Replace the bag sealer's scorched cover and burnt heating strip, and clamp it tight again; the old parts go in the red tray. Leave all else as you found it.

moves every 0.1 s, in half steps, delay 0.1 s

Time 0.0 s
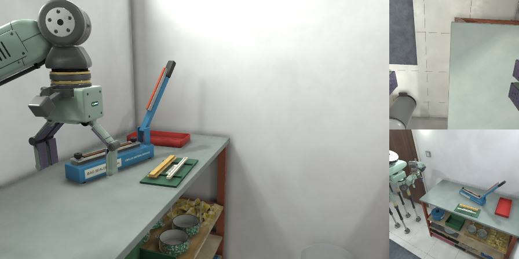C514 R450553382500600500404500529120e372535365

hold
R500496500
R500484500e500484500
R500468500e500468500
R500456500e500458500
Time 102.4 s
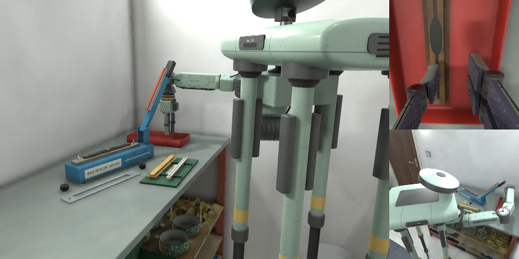C514 R472594626499600501528500596031e556538598

R606494479499476498500e605504491
R605496469500472498500e607502484
R588494452498468500500
R568492435498466500500
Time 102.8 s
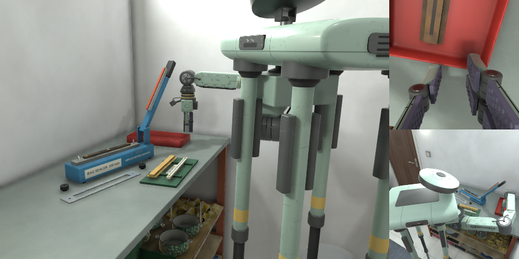C514 R495593621499600501509499600029e579538596

R536492422499464498500
R502490418499464498500
R476490407499462498500
R461488400498464500500
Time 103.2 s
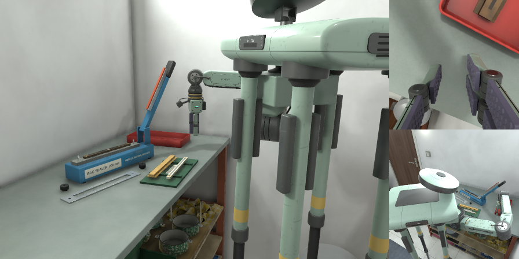C514 R501591603500600501482499598029e591536592

R453486401498466500500
R447486400498466500500
R441484405498470500500
R438484410498474500500
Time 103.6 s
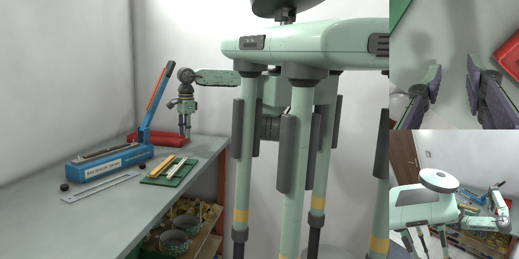C514 R490588582500600501457499590029e581534594

R431482413500476500500
R430480418500476502500
R427478420498478501500
R427480422498478500500
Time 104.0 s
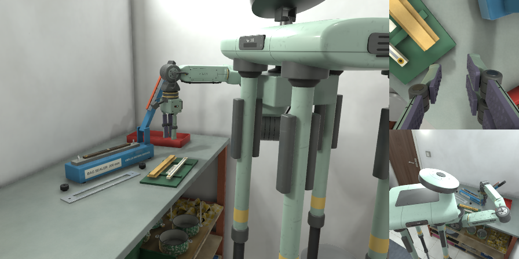C514 R475583563500600501441499581029e562529595

R422482425500476500500
R417482428500476502500
R411484434500480502500
R407486442500486502500
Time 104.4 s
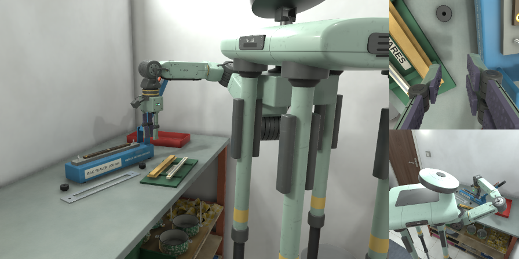C514 R458579547500600500428500569029e539526591

R401488450500488502500
R399492460500490502500
R399494466500492502500
R406494472500492502500
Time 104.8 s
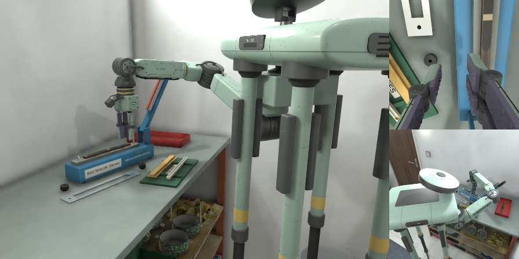C514 R436577536501600500422501563029e517526582

R424496481500494502500
R447500489501496502500
R474500498
R493500502
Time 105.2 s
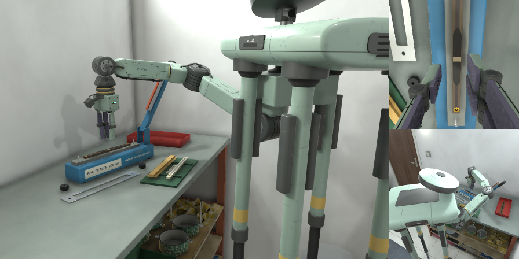C514 R422576532500600500419500559029e502527571

R499500504500500500500
hold
hold
hold
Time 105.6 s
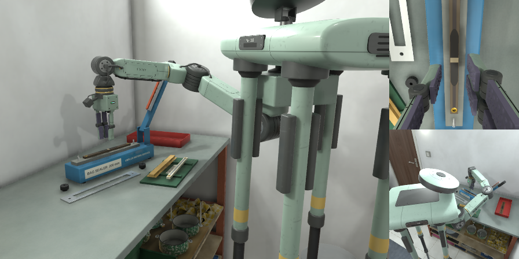C514 R421576532500600500419500559029e502528571

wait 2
R501502502
hold
R500500500
hold
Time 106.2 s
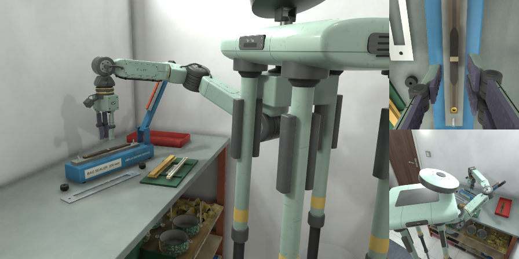C514 R421576533500600500419500559029e502528571

hold
R500514500
R500528500
R500538500
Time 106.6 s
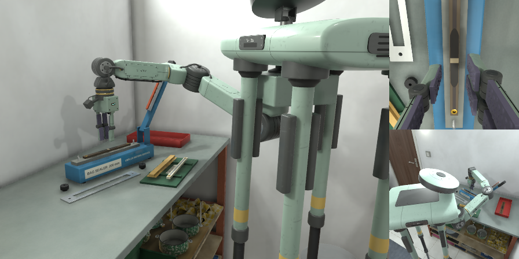C514 R421578532500600500419500559029e502528571

R500540500
R500536500
R498528500500498502500
R500514500
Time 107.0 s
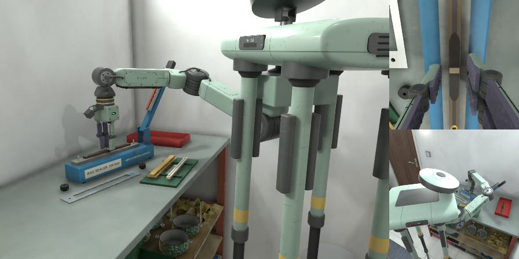C514 R421586532500600500419500559029e502532573

R500506500500500500500
R500500500
R500500500500500500481
hold
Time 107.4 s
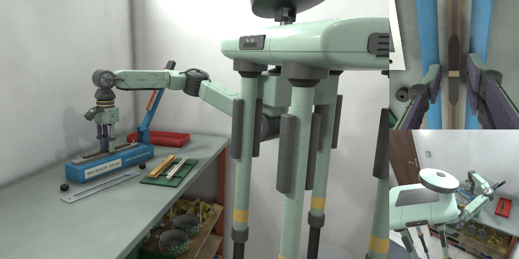C514 R421588532500600500419500559029e502533573

hold
hold
hold
hold
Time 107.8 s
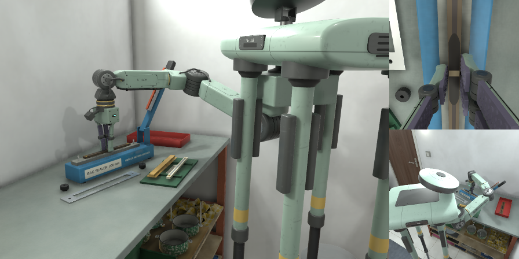C514 R421588532500600500419500559014e502533573

hold
R500500500500500500496
hold
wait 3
R500476500
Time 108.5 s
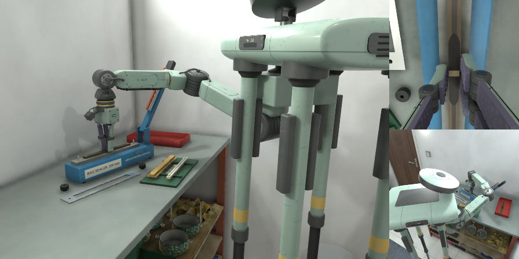C514 R421588532500600500419500559013e502533573

R506456500
R535450501500502500500
R565458504
R589480506500504500500
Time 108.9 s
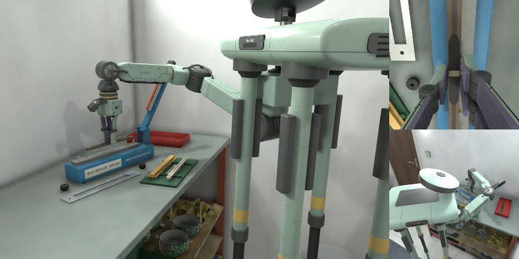C514 R426579533499600500419499559013e504529574

R601500507499504498500
R606512514499504498500
R605514526499504498500
R599514539499510498500
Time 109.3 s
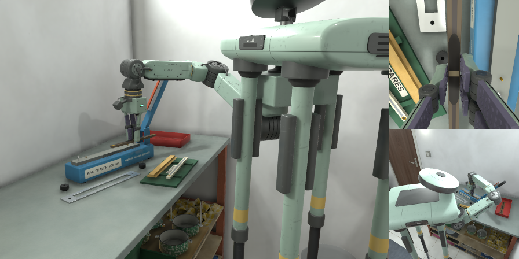C514 R448579535499600500421499562013e521525584

R596516555499516498500
R586518569500524498500
R575518579500528498500
R567516585499528498500
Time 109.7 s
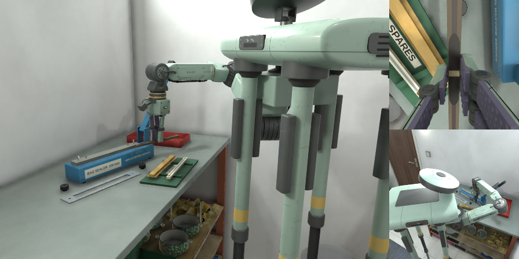C514 R468582548499600500431499572013e544526592

R566516589499528498500e597522514
R563516586500528498500e593524509
R563516586502528499500e591518500
R562516590500530498500e588516495
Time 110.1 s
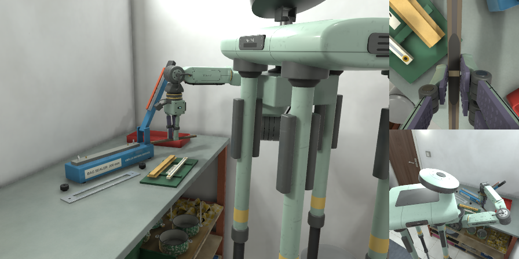C514 R482586567500600499447500585013e565531596

R559514593500532500500e581512489
R555514594500532500500e571510487
R550512595502532499500e559512488
R548512597502532499500e546512489
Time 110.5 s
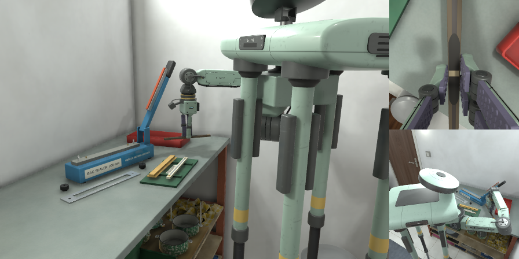C514 R495589587500600499469501595013e584534594

R544512596500534500500
R536510594500536500500
R524508586502536499500
R498508580502534499500
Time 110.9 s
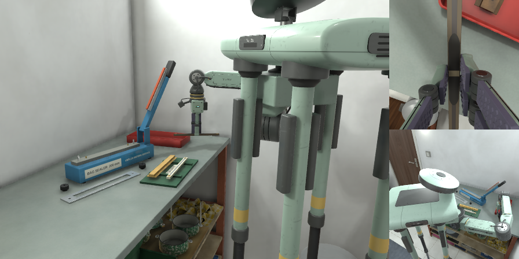C514 R504592608500600499495501600013e592537592

R471506575502534500500
R435504560502528500500
R406502545502524500500
R392502535502520500500
